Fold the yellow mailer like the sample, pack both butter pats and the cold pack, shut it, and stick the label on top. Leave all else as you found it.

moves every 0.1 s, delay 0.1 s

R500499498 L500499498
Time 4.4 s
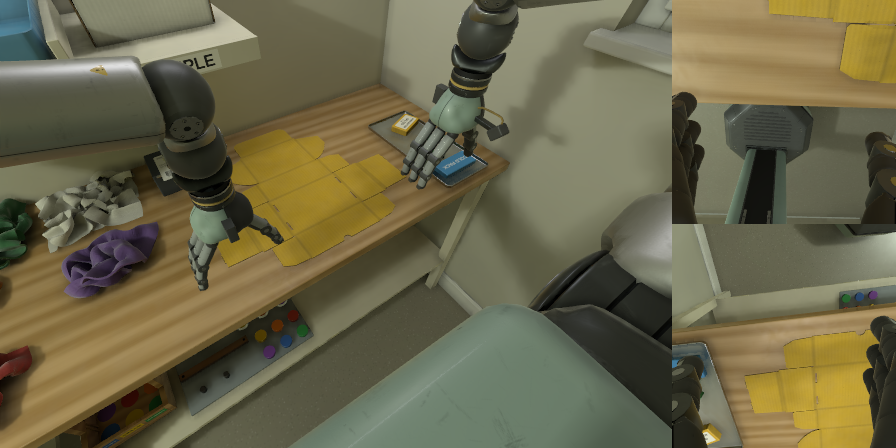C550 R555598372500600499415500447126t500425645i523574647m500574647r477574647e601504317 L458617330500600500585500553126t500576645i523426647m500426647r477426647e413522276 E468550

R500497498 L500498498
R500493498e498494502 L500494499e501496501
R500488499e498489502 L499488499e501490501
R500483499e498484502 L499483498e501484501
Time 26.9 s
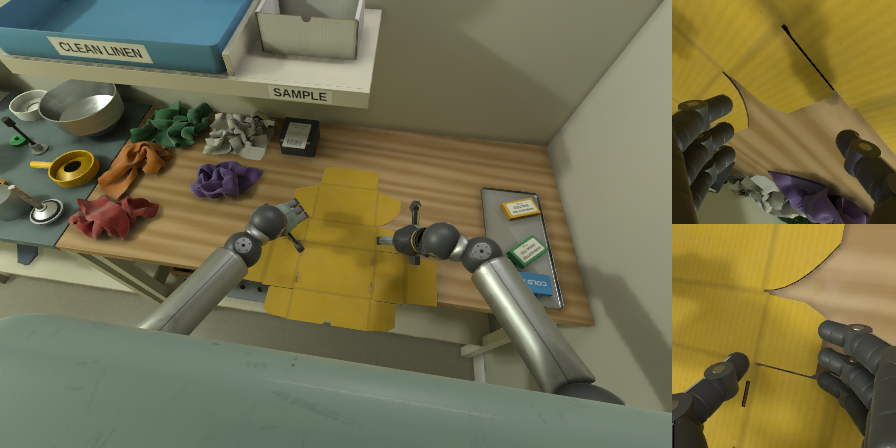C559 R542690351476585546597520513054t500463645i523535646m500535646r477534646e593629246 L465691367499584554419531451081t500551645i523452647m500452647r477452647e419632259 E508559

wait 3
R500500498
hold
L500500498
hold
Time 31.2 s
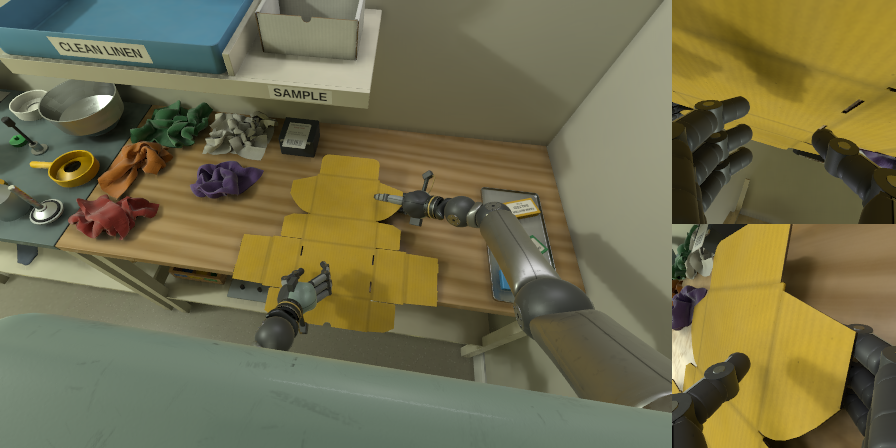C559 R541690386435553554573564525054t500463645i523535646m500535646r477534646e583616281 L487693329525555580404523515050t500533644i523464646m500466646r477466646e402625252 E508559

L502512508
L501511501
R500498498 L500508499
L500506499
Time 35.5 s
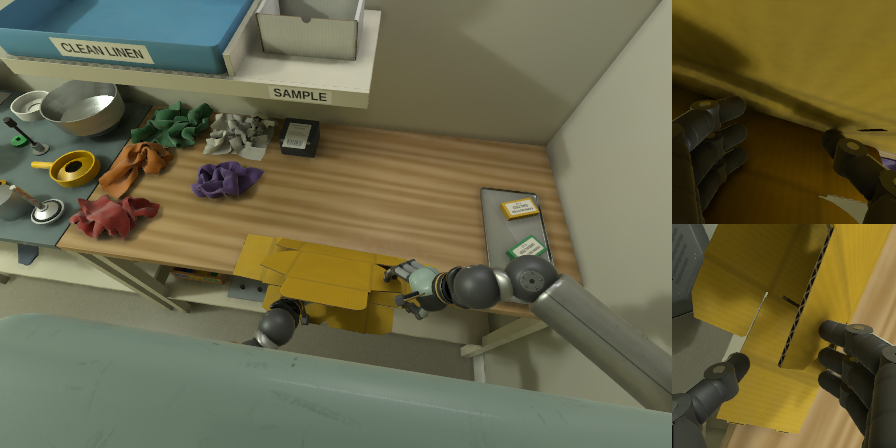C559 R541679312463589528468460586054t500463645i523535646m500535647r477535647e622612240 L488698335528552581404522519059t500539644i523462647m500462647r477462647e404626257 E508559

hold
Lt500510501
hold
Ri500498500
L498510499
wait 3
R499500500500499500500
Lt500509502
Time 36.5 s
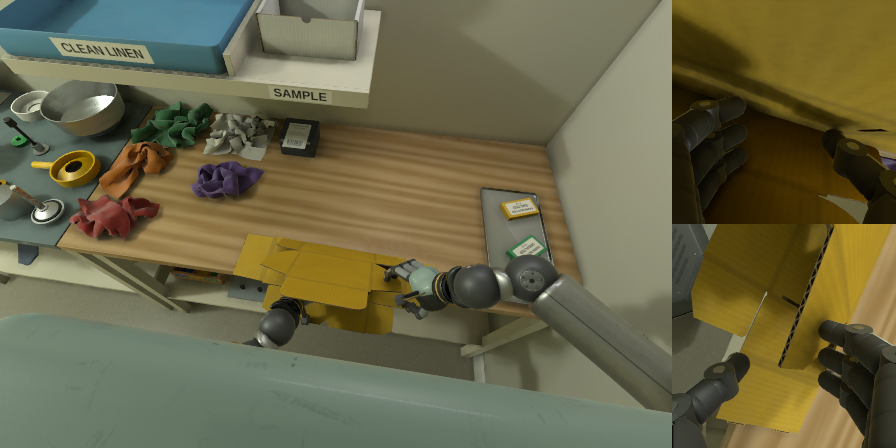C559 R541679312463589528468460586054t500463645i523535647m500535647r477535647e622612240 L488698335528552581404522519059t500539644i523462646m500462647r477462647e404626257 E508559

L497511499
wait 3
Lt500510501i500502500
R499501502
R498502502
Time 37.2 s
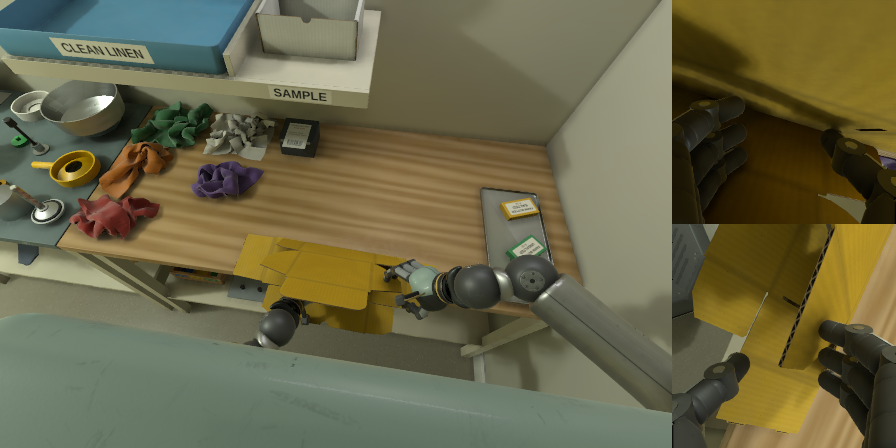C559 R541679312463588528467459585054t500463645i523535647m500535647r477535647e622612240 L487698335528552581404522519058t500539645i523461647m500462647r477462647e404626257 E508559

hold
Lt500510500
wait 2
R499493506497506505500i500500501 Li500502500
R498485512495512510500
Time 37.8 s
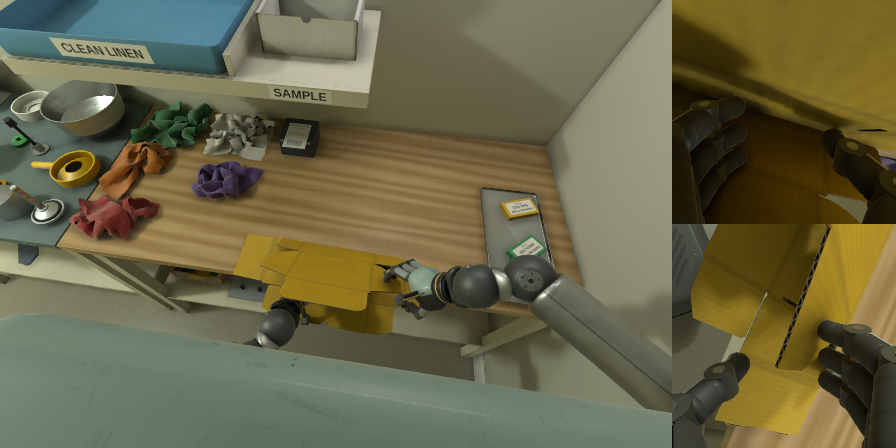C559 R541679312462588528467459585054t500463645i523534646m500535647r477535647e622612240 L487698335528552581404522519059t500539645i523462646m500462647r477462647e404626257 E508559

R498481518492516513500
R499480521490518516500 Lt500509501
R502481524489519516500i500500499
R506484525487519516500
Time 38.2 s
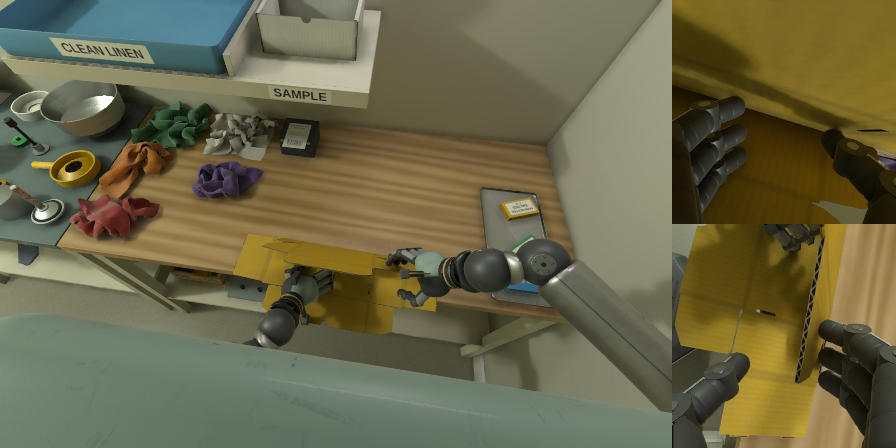C559 R540671319452583528495466594054t500463645i523535647m500535647r477535647e622611242 L488698335528552581404522519059t500539644i523462646m500462647r477462647e404626257 E508559

R512487525487518515500
R519490525487517514500 Li500503500
R526495518490513510500
R529501508495509505500
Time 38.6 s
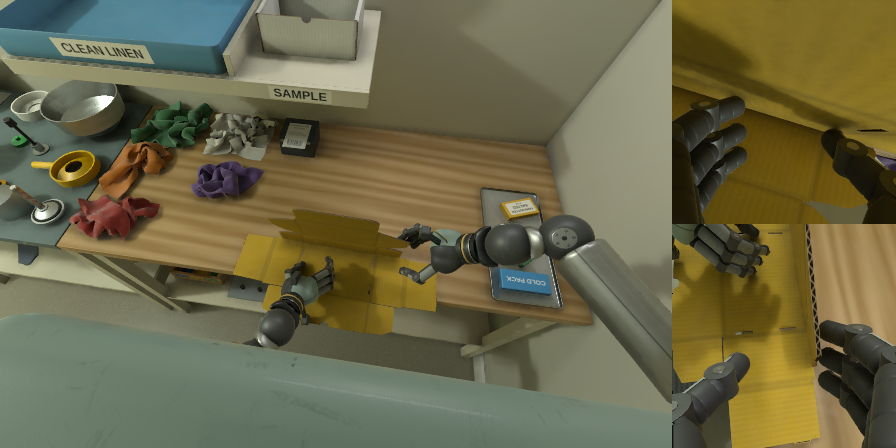C559 R545665330441576527527488595054t500463645i523535646m500535647r477535647e621611246 L488698335528552581404522519059t500539644i523462646m500462647r477462647e404626257 E508559

R520511488502506498500
R507520469508505491500
R493524457512505486500
R483523453513505484500 Lt500508501
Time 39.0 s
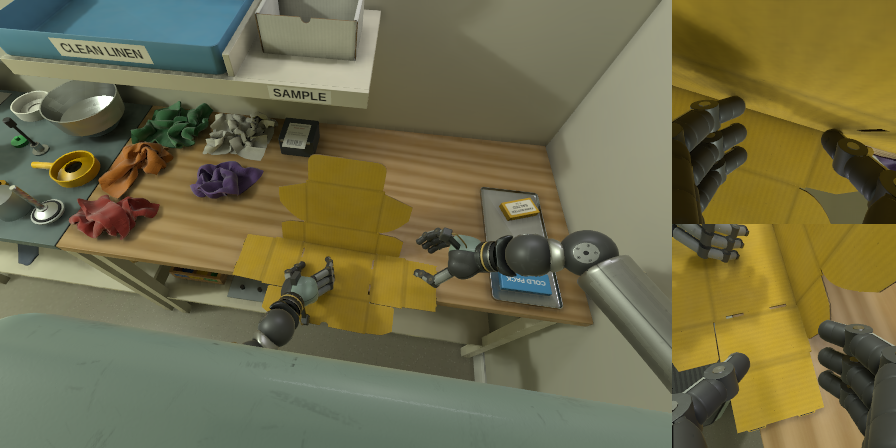C559 R554670325446577534537486592054t500463645i523535646m500535647r477535647e625608235 L487698335528552581404522519059t500539644i523462646m500462647r477462647e403626257 E508559

R478521454512504485500
R477519459511503487500
R476518464510503488500e475509450
R475519468510504488500e463514453
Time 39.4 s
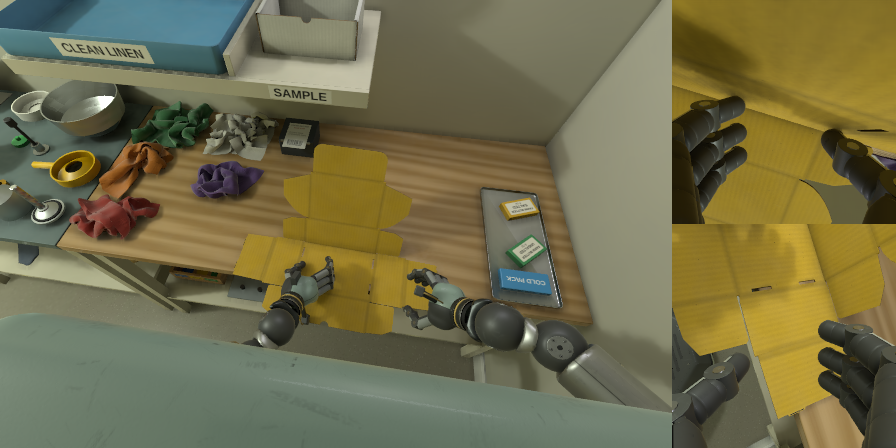C559 R547679307464579551537462585054t500463645i523535646m500535647r477535647e621610212 L487698335528552581404522519059t500539644i523462646m500462647r477462647e404626257 E508559

R473521471510504488500
R467526478511504487500
R459531484512504486500
R458530490512504486500
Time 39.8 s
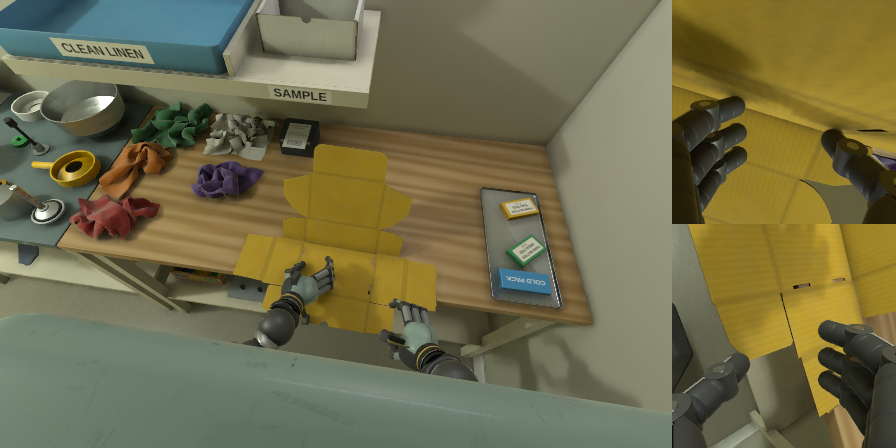C559 R536688294481575564534444576054t500463645i523535646m500535647r477535647e602617194 L487698335528552581404522519059t500539644i523462646m500462647r477462647e404626258 E508559

R464525495510503488500 Lt500508502
R477515499506502493500
R491505501
Lt500509501i500504500
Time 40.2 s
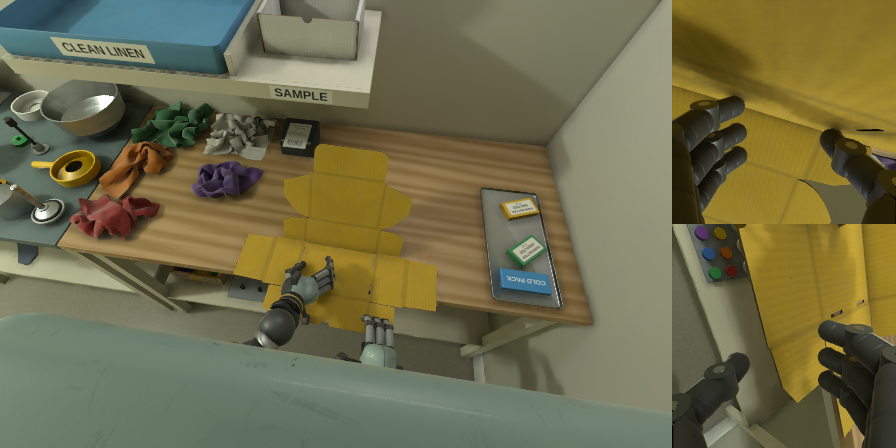C559 R523698291496567574526429565054t500463645i523535646m500535647r477535647e578625190 L488698335528551581404522519058t500538645i523461647m500462647r477462647e405626258 E508559

hold
hold
Lt500509501
hold
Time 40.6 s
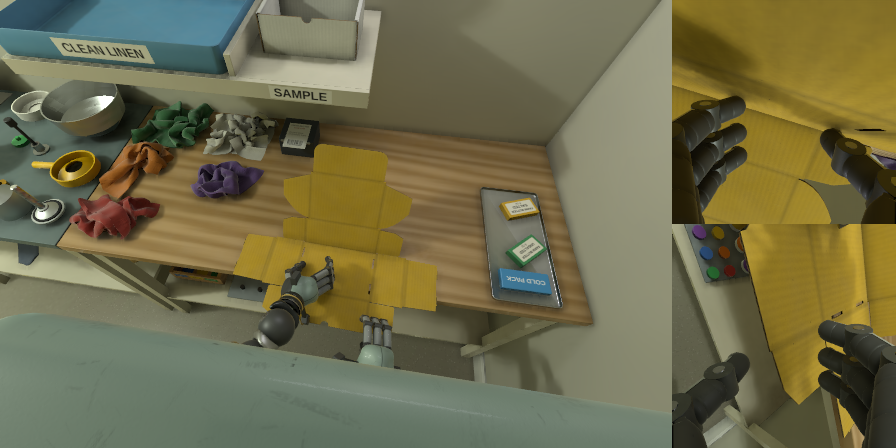C559 R522698291496567574527429565054t500463645i523535646m500535647r477535647e577625190 L488698335528551581404522519058t500538645i523462647m500462647r477462647e404626257 E508559

R500501503
hold
Lt500509500
R500500502
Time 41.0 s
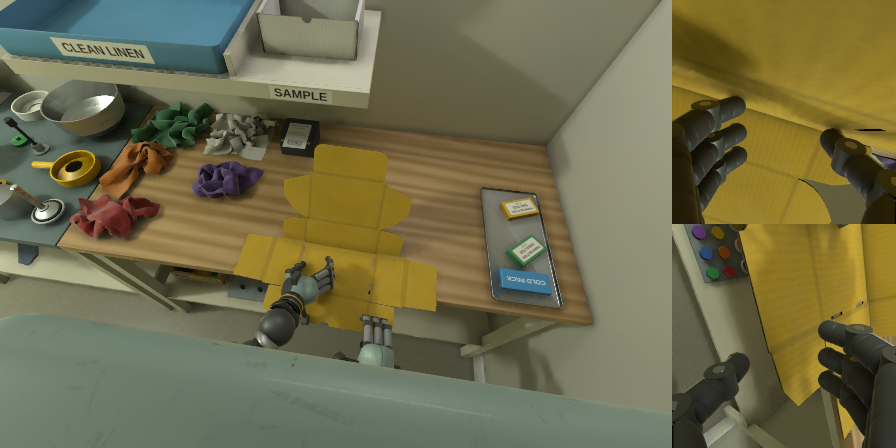C559 R522698291496567574527429565054t500463645i523535646m500535647r477535647e577625191 L488698335528551581404522519058t500538645i523462647m500462647r477462647e404626257 E508559

hold
L498508499t500512500i500501500m500497500r500497500
R498502503500501500500 L498501500496500500500t500516500i500496501m500494500r500494500
R495504504500502500500 L498495501493500501500t500521500i500491501m500491500r500491500
R493505504500502500500 L498490504489499502500t500521499i500490500m500492500r500492500
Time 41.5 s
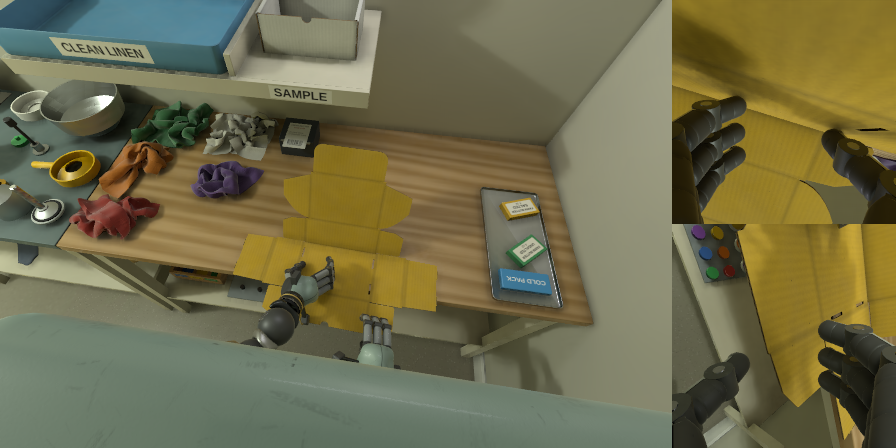C559 R522699291497567574527429565054t500463645i523535646m500535647r477535647e576626190 L488698335529553580404522519063t500541645i523462647m500460647r477460647e403625257 E508559

R494505504500502499500 L499488507484498504500
R495504504500502500500 L501491508479499507500t500498500
R497504504 L502495508476499509500t500492501
R499502505 L502496509477499509500t500491501e515508503
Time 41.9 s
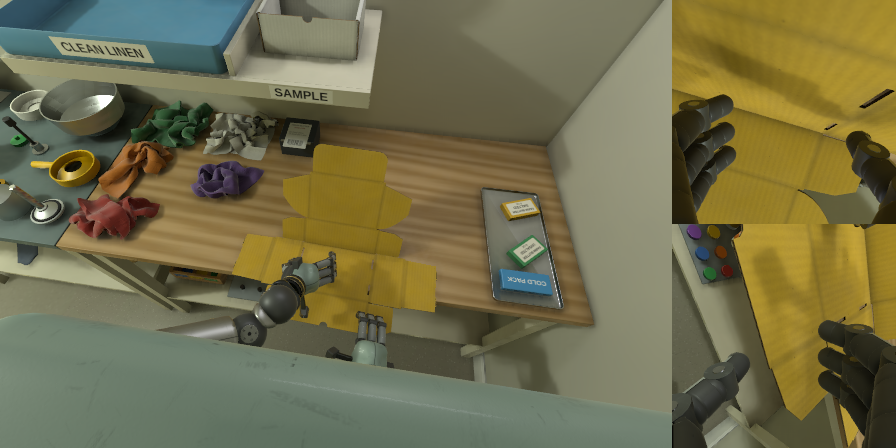C559 R520701293499567575529429564054t500463645i523535646m500535647r477535647e572627192 L488694337523572566403519513089t500559644i523453647m500453647r477453647e400622262 E508559

R501501505 L501497509479499508500e535522485
R502500504 L500500508479498508500e558531476
R502500504 L499503507479498508500t500498500e577530482
R502500505 L499506506479499508500
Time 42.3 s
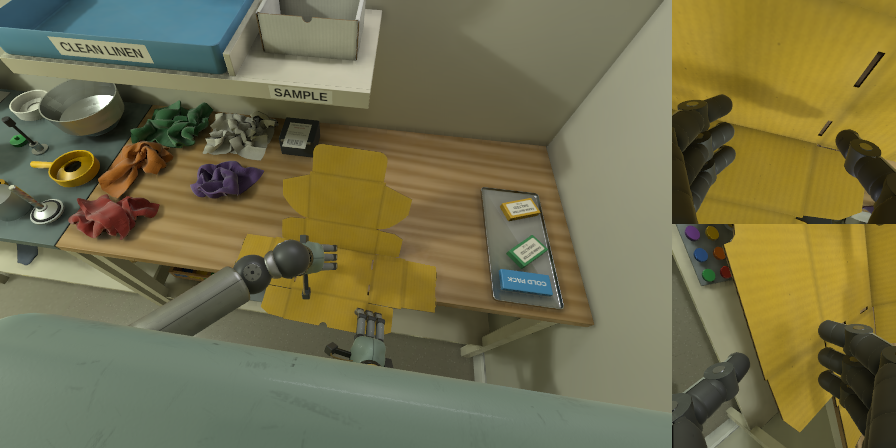C559 R519701295499567574529429564054t500463645i523535646m500535647r477535647e571628193 L487694341511591540401510506081t500551645i523452647m500452647r477452647e414630259 E508559

R502500506 L500508505480500507500
R501500506 L502509504485500505500
R501500506 L502512502492500503500
R500499505 L500513500497500502500
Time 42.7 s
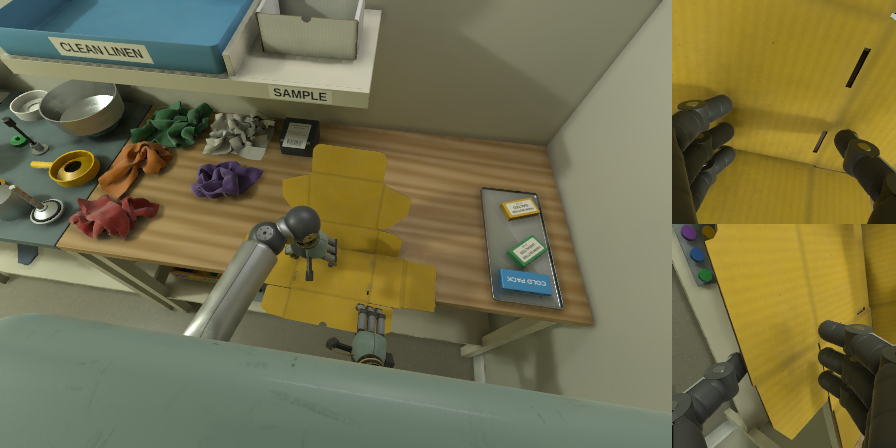C559 R520701298499567574529429564054t500463645i523535646m500535647r477535647e570629194 L486697343502599513400501503080t500550645i523452647m500452647r477452647e442636260 E508559

R500499504 L499513499
L499514498
R501500502
Li500501502
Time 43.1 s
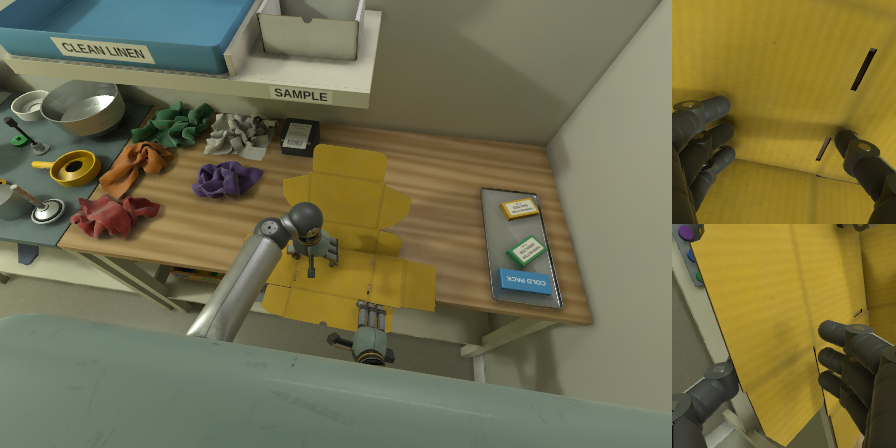C559 R520701301499567575529429564054t500463645i523535646m500535647r477535647e571629197 L487699345502599510400501503080t500550645i523451645m500452647r477452647e444635263 E508559

R500500502 Lt500499500
Li500501503
R499494501
R498485502499501500500 Lt500498501
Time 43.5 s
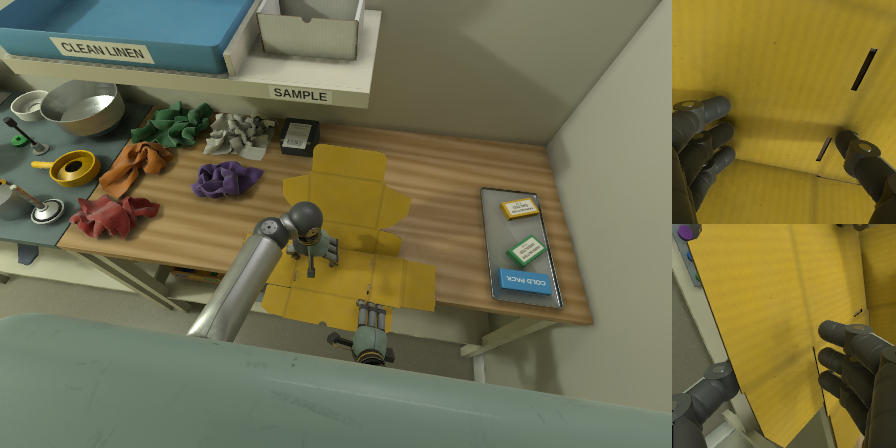C559 R520701301499567575529429564054t500463645i523535646m500535647r477535647e571629197 L487699344502599510400501503080t500551644i523452645m500452647r477452647e445635263 E508559

R498476505498501500500 Li500501503
R498469509497500500500t500501500
R500467515497499501500
R503469523497500501500 Lt500497501i500501504
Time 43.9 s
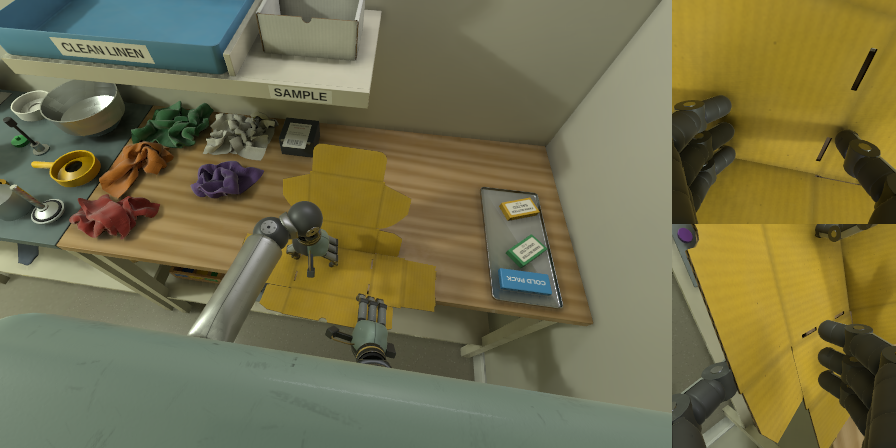C559 R520692302500569573529431566056t500461645i523535646m500535647r477535647e569629196 L487699344502600510400502503080t500551645i523452646m500452647r477452647e445635263 E508559

R505474529497500501500t500504500 L499514498
R506480534497499501500e497509524
R507488538t500507500e498510528 Lt500497500
R507496539e497509528
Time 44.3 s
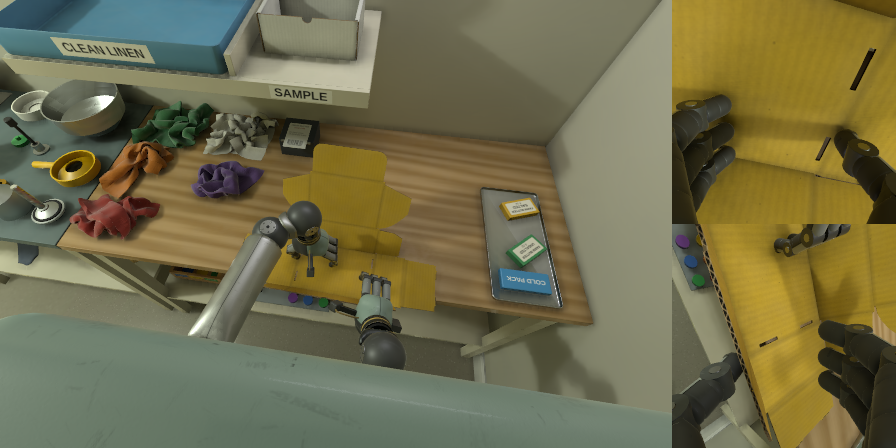C559 R522681313498572569529434569058t500459645i523535646m500535647r477535647e568632202 L487699345503599510400502503080t500550645i523451647m500452647r477452647e446635263 E508559

R506502535501501500500t500508500e499507524 Li500502502
R506506528502501500500t500508500e500504518
R505506520503500500500
R503505512t500507499
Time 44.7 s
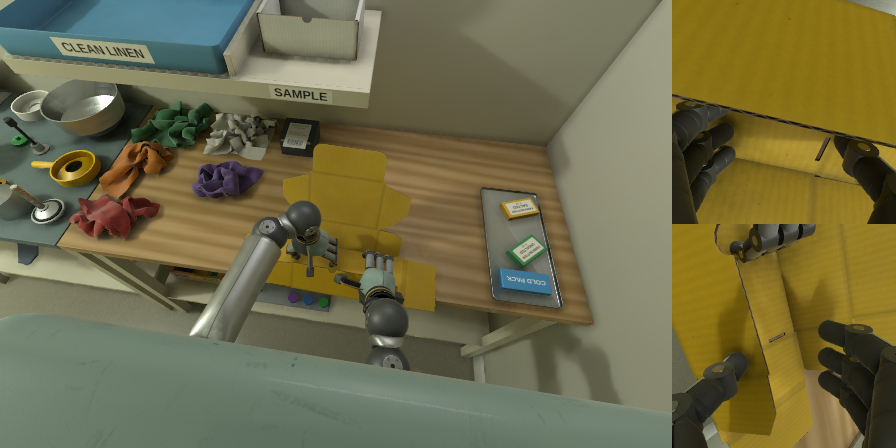C559 R524682326498572570530434569055t500462645i523535646m500535647r477535647e568634212 L487699344503600509400503503079t500550645i523451647m500452647r477452647e446635263 E508559

Rt500505499
R501501504
R501501504501500499500t500503499
Rt500502499 Li500503502
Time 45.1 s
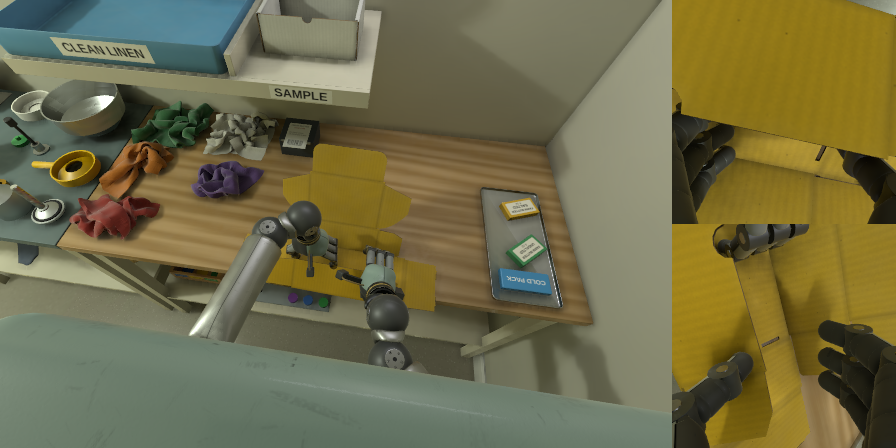C559 R524683329498571571530433568051t500466645i523535646m500535647r477535647e568635213 L487699345503600510400503503080t500550645i523451647m500452647r477452647e446635263 E508559

Rt500501500
hold
Rt500500501
Li500503502
Rt500499500
Rt500499500 Lt500497501
hold
Rt500498500
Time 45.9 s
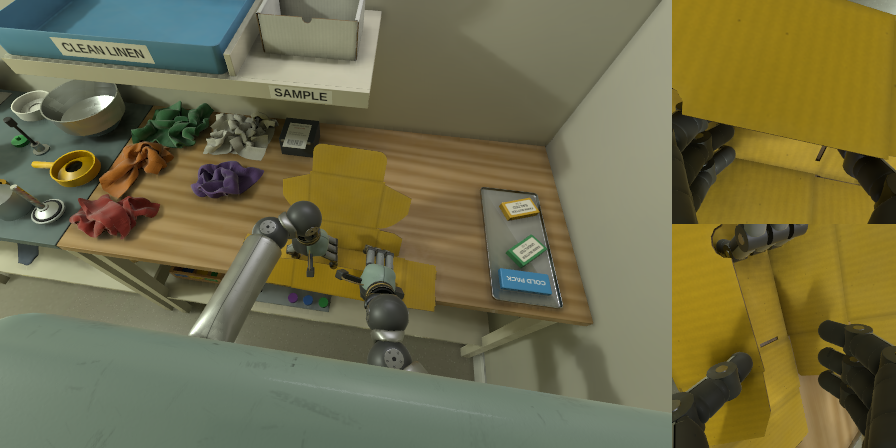C559 R525682329498570571529432568052t500465645i523535646m500535647r477535647e568635213 L487699345503600510400502503080t500550645i523452647m500452647r477452647e446635263 E508559

R500500498500501500500 Lt500496501
R498496490498500500500 Li500503502
R496495479t500498500
R494496469498500500500t500498501
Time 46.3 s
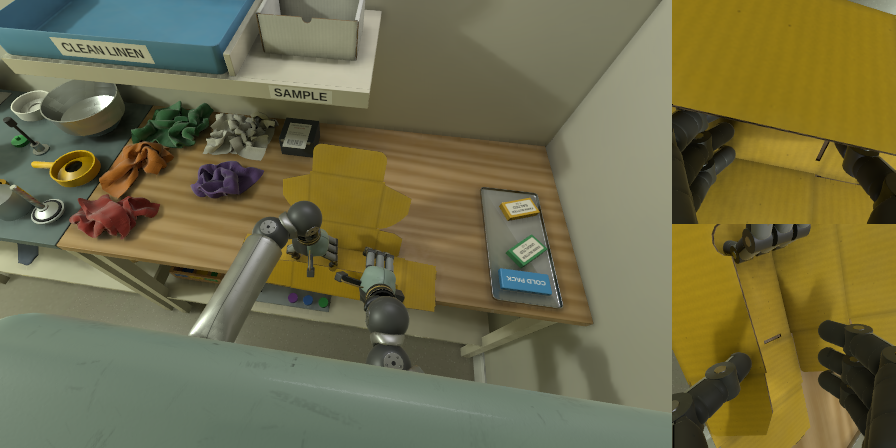C559 R524681325498571570529434569053t500464645i523535646m500535647r477535647e568634211 L487699344502600509400502503080t500550645i523452646m500452647r477452647e445635263 E508559

R498499465499500501500t500498501
R505503466500500502500
R520504476500500503500 Lt500495500
R539502486499499505500t500501500e554483485
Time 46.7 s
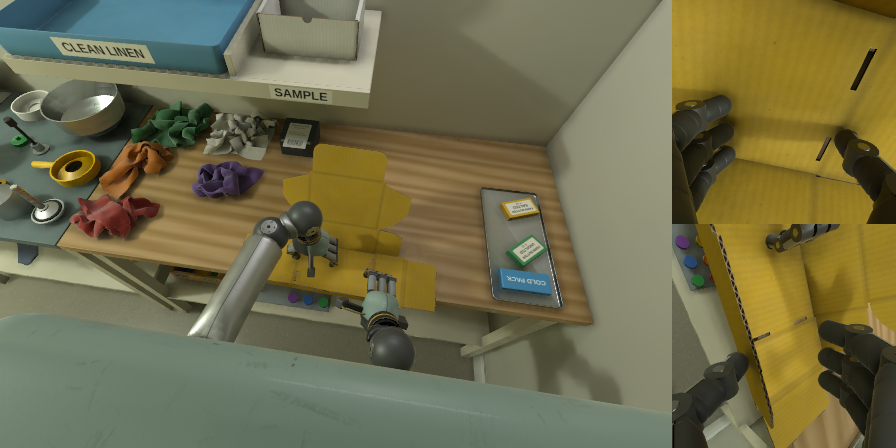C559 R525681311496572569531435570055t500462645i523535646m500535647r477535647e571631200 L487699345502600510400502503080t500550645i523452646m500452647r477452647e446635263 E508559

R549501497498498509500e572478495 Li500503502
R548501507497497513500e573474505
R540502517496496516500e565475517 Li500504502
R526505527496496518500e547484530
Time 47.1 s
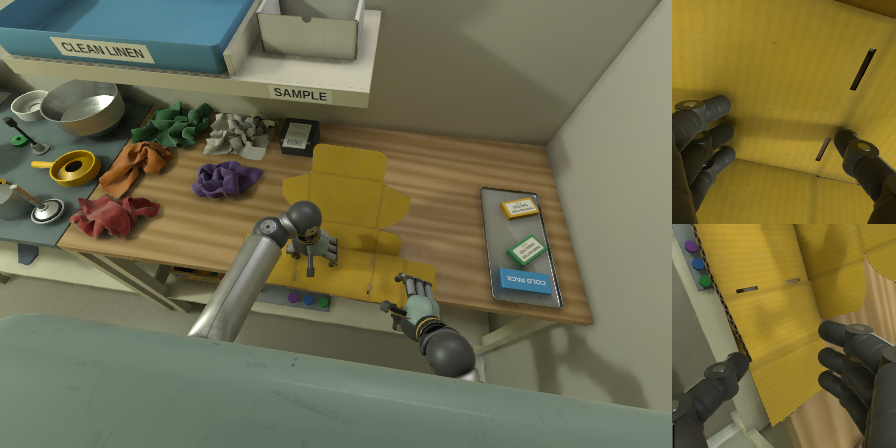C559 R543681310483572567537442572055t500462645i523535646m500535647r477535647e597622197 L486699345502600510400502503080t500550645i523452646m500452647r477452647e445635263 E508559

R518508535495496521500
R515511542493495523500
R516513547493494523500
R516515551494495522500
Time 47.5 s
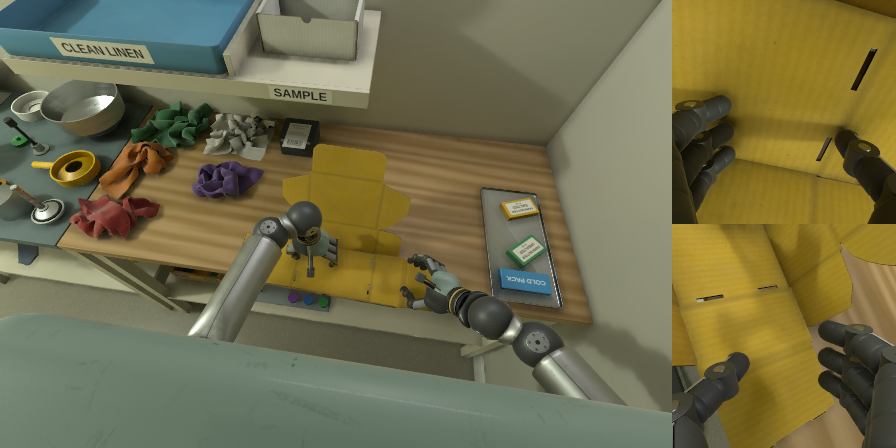C559 R551685325457568559547461579054t500463645i523535646m500535647r477535647e612618212 L487699344502600510400502503080t500550645i523452646m500452647r477452647e445635263 E508559

R515516552495495519500 Lt500494501
R513515552496496517500
R511514549496497515500e494496569
R508512544496497512500e493490568 Li500503503
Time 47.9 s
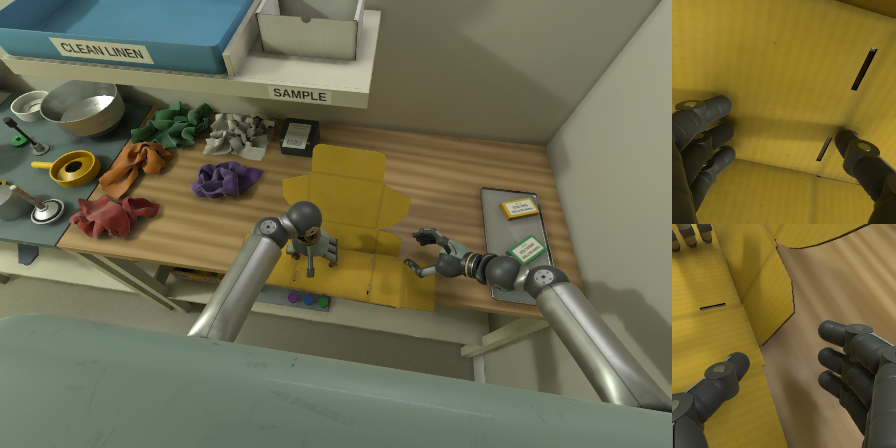C559 R557692347435556551550481584054t500463645i523535646m500535647r477535647e610622238 L486699344502600509400502503080t500551645i523452646m500452647r477452647e445635263 E508559

R507510538497498509500e487489563 Lt500493500
R503506522499499505500
R502502509
Li500504503
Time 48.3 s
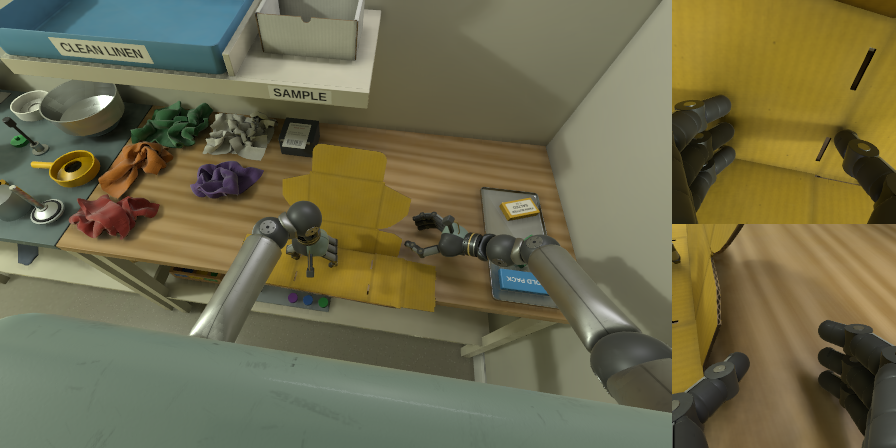C559 R560695360427550547549489586054t500463645i523535646m500535647r477535647e606617263 L486699344502600509400502503079t500550645i523451646m500452647r477452647e445635262 E508559

hold
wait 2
R499501500
R499501499 Li500505503
hold
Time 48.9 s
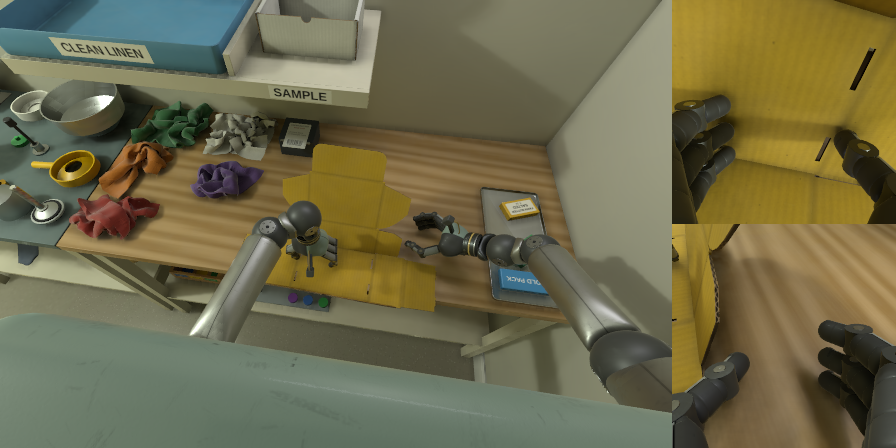C559 R560695360428550548549489586054t500463645i523535646m500535647r477535647e605617264 L486699344502600509400502503079t500550645i523451646m500452647r477452647e445635262 E508559

hold
R500500500
hold
R494500500t500504499i500497500m500497500r500497500
R484500499t500505499i500495500m500495500r500495500 Li500506503
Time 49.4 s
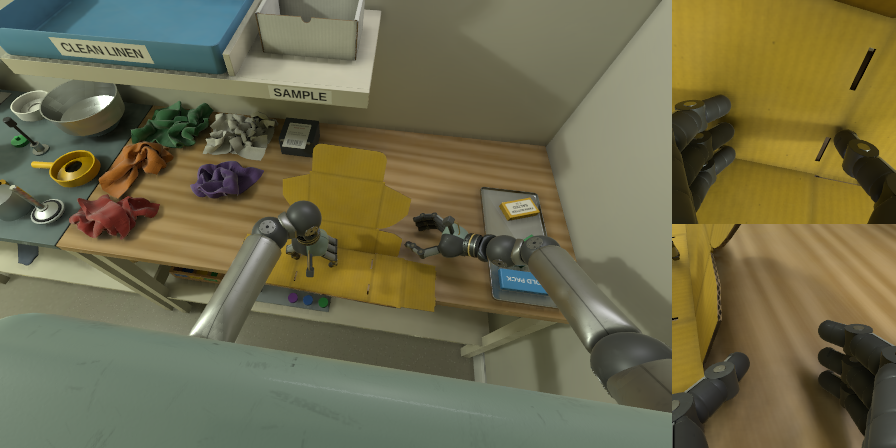C559 R560695359428550548549489586054t500463645i523535646m500535647r477535647e606617263 L486699344503600509400502503079t500550645i523451646m500452647r477452647e445635262 E508559

R476500494499499501500t500505500m500495500r500495500
R474499486500499502500t500505500i500495500m500495500r500495500
R476499480500500503500t500505500i500498500m500497500r500497500
R477498477500500504500t500512497i500493499m500493499r500493499
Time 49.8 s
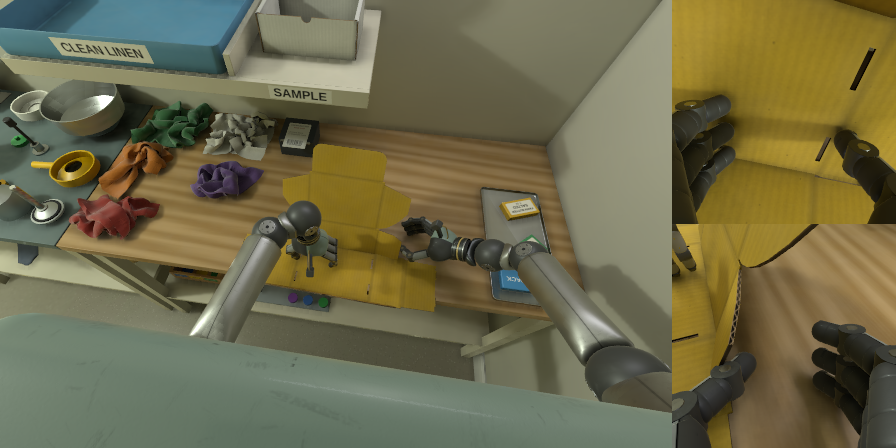C559 R550695355426549547549490587042t500470645i523530646m500529647r477530647e604620259 L486699344503600509400502503079t500550645i523451646m500452647r477452647e446635262 E508559

R476496482500500506500t500516496i500491498m500491498r500491498 Lt500493501
R472495488498502509500t500497501i500500501m500501500r500500501
R472496496495505512500t500491503i500503501m500504501r500503501
R475500501493508515500t500487503
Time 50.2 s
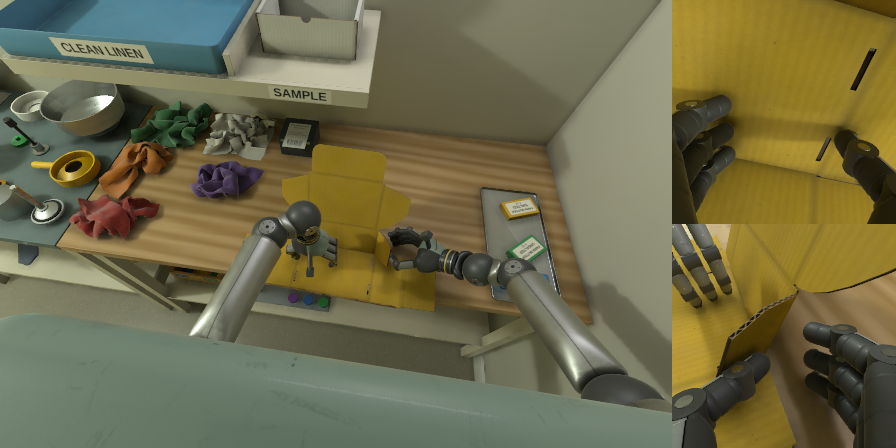C559 R539693348422541547551498586029t500478643i523525646m500525646r477525646e602624250 L486699344503600509400502503080t500550645i523452647m500452647r477452647e445635263 E508559

R480502503493509514500t500489502i500502500
R487503503495507509500t500491501
hold
R501500501500499499500
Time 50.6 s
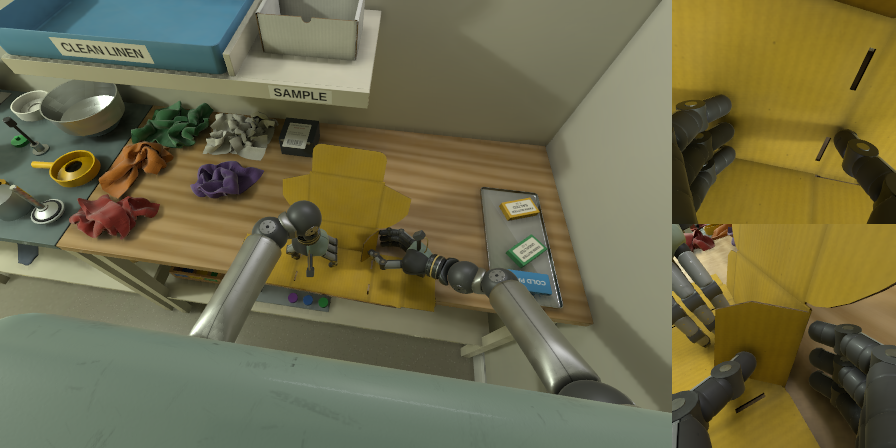C559 R533693349421532553559514579043t500467645i523528647m500528647r477527647e594628249 L487699344503600509400502503079t500550645i523451647m500452647r477452647e446635263 E508559

R509499499503496493500
R518499496507492487500t500499500 Li500506502
R526499490509492483500t500501500
R534499483510496479500t500502500
